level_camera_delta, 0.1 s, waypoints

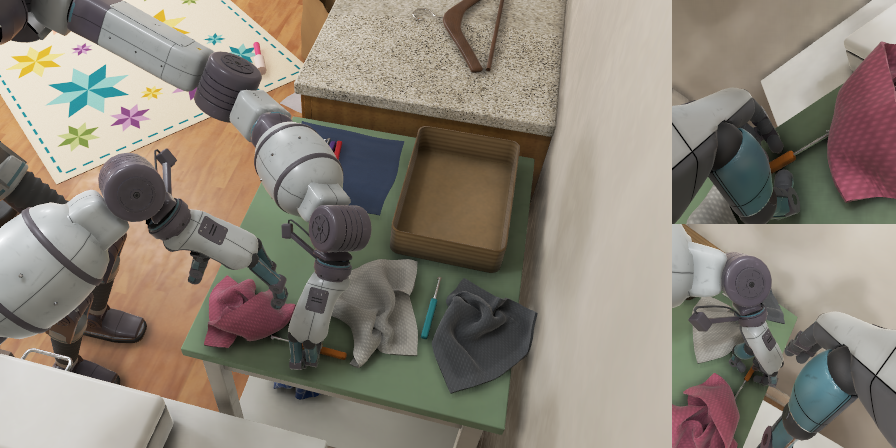R -166 871 619, 0 100 0, 97 0 -23, 119, tips 21 -14 152, 30 130 154, 6 130 155. L -53 1079 621, 0 100 0, 30 0 96, 14, tips 24 -34 133, 26 -82 136, 9 -54 93. Camera 1079, 0 76 65, 100 1 0

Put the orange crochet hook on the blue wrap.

R500501500 L500500500500500500494t500495500i500505500m500500500
